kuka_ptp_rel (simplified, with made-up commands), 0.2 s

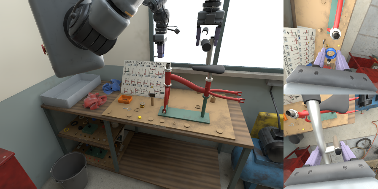R joints 138 30 -131 96 -73 38 -73, 515 -240 539, 0 0 -100, 64 -77 1, 61. L joints 118 12 -116 95 -69 26 -58, 486 46 430, 0 0 -100, -76 -65 0, 35. Torso joints 522. Base. Camera -79 -694 698, 42 75 -50, 85 -52 -6

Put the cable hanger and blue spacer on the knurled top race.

R: GRIP(51.0)
L: PTP_REL {A1 -2.22, A2 -6.59, A3 -0.63, A4 -8.68, A5 0.29, A6 1.52, A7 -1.47}
L: GRIP(0.0)
